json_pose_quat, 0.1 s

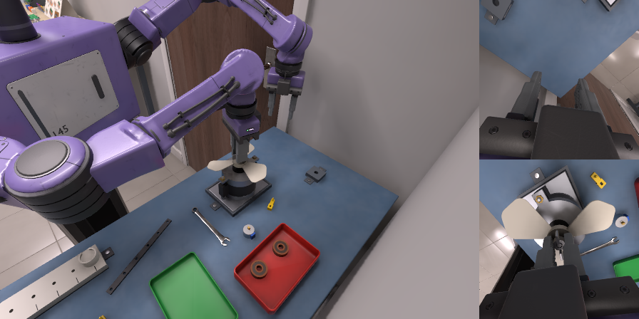R 463 131 138, 0 0 -100, 77 -64 0, 16. L 505 338 156, 0 0 -100, -99 -14 0, 49. Base. Camera 646 -289 544, -29 67 -68, 91 41 1
{"right": {"position": [0.463, 0.131, 0.138], "rotation": [0.002, -0.906, -0.424, 0.000], "gripper": 0.016}, "left": {"position": [0.505, 0.338, 0.156], "rotation": [0.000, 0.754, -0.656, -0.001], "gripper": 0.049}, "base": [0.000, 0.000, 0.000]}

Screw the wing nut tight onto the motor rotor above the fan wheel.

{"right": {"rotation": [0.003, -0.906, -0.424, 0.000], "gripper": 0.049}, "left": {"position": [0.505, 0.338, 0.155]}}
